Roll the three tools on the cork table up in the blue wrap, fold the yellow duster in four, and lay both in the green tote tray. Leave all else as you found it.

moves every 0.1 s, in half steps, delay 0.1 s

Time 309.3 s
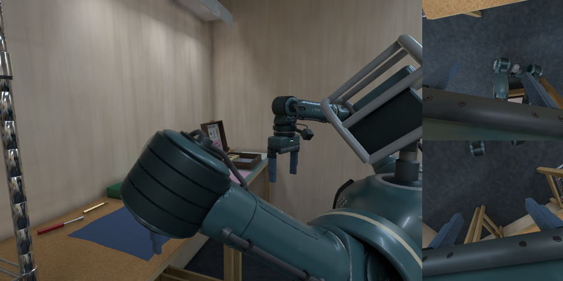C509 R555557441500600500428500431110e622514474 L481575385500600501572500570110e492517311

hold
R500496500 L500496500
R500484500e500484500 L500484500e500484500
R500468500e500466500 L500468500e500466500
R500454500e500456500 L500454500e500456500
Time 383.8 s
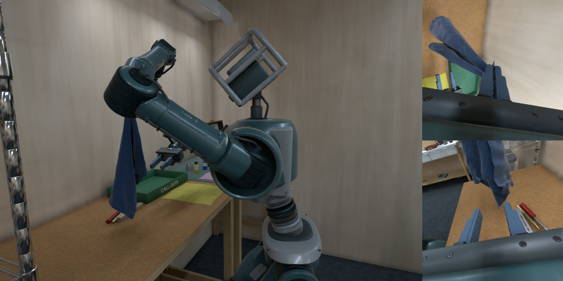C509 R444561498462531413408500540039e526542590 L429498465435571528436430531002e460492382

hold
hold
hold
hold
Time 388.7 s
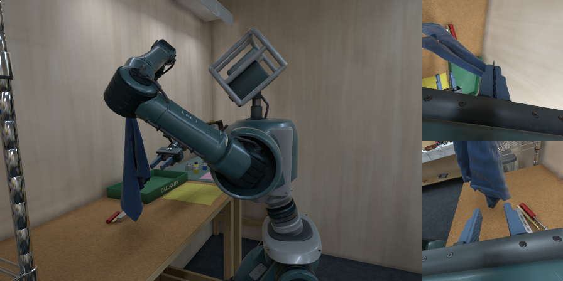C509 R444561498462531413408500540039e526542590 L429498465435571528436430531002e460492382

L496500501 B498500500
L491500502 B496501499
L491500504 B494502499
L489500506 B493502499
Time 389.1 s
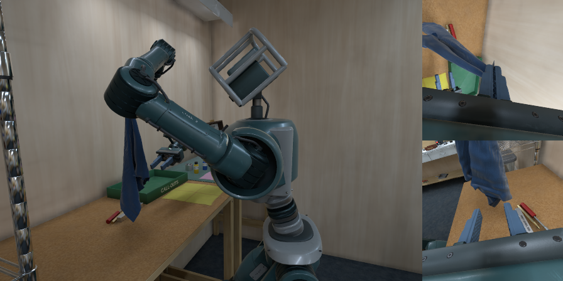C509 R445561498462531413408500540039e527542590 L429498465435571528436430531002e460492382

L482500506 B492503499
L480500508 B490503498
L480500508 B489504498
L478498508502498502500 B488504498
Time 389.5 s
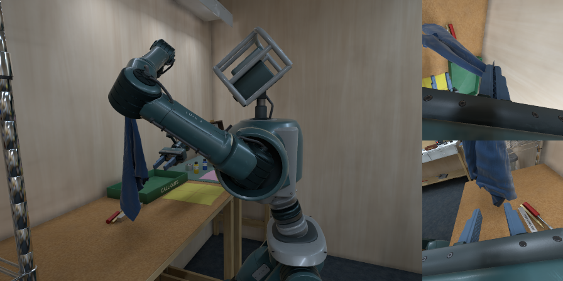C509 R448561496462531413408500540039e531542588 L429498465436571528436430532002e462493382

L476500509 B487504498
L473500511 B485504497
L473500511 B485505497
L471500510500498500500 B485505497
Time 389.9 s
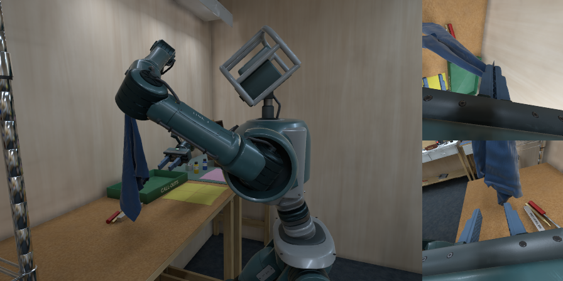C509 R454561494461531413409500541039e537542585 L429498465435570528437429531002e466493382

L469500510 B484505498
L471500512 B484505498
L473498513 B484505497
L471500510 B485504497
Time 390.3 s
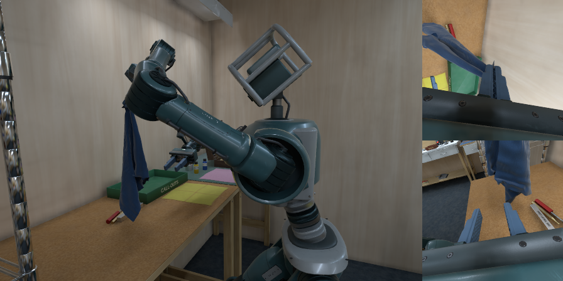C509 R460561491460531414409500542039e544542582 L429498465435571528437429531002e471494383

L471502510500498500500 B485504497
L473500511 B486504498
L476498509 B487505498
L478500508 B488504498
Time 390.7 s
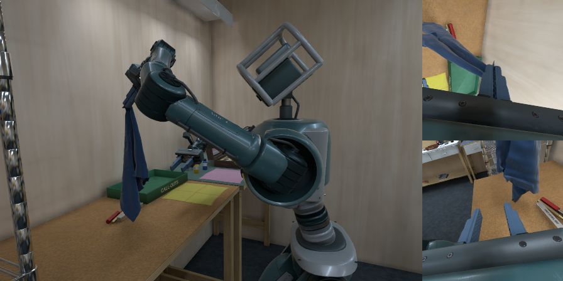C509 R467561489460531414409500542039e551542579 L429498465435571528436429531002e475494384

L478502508 B489503498
L482500508 B490503498
L484498509 B491503499
L487500505 B493502499
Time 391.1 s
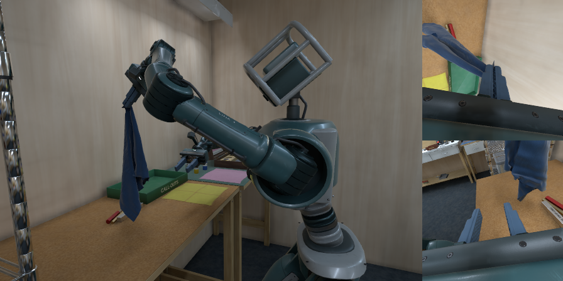C509 R471561487459531414410500543039e556542576 L429498465435571528437429532002e479495384

L491500504500498500500 B495502499
L493500503 B496501499
hold
L498500500
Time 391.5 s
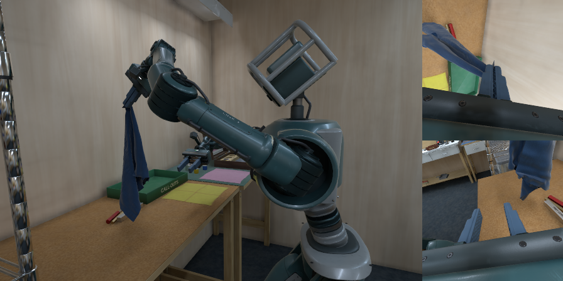C509 R473561486459531414410500543039e559542575 L429498465435571528436430531002e481495385

hold
hold
hold
hold
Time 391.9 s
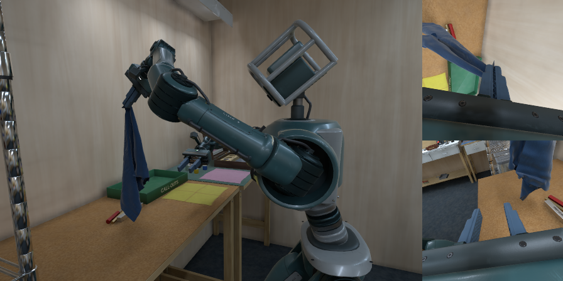C509 R474561486459531414410500543039e559542575 L429498465435571528436429531002e481495385

hold
hold
R493502494500508502497
R486502489499518504497
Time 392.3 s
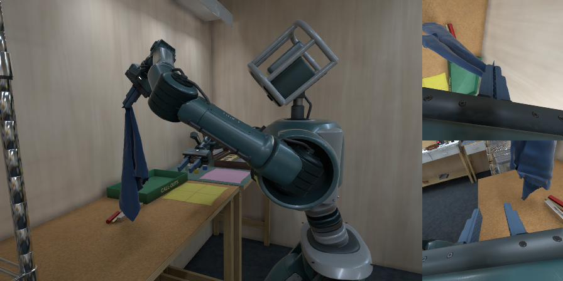C509 R473561486458531415410500544039e559542575 L429498465435571528436429531002e481495385

R484502486497522503500
R486502489497522503500
R484502488497522503500
R484500488497520503500
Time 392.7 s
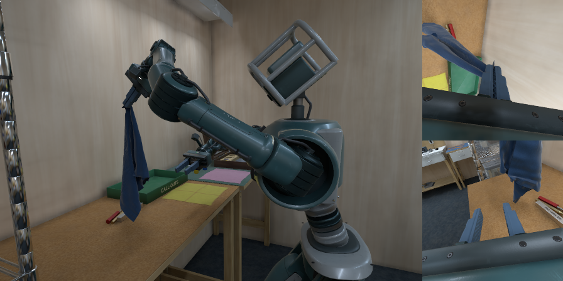C509 R470562483444528422418498558036e558540575 L429498465435571528436429531002e481495385

R491494474493512505500
R498494473493508503500
R493502494500514502500
R485502511502518502500
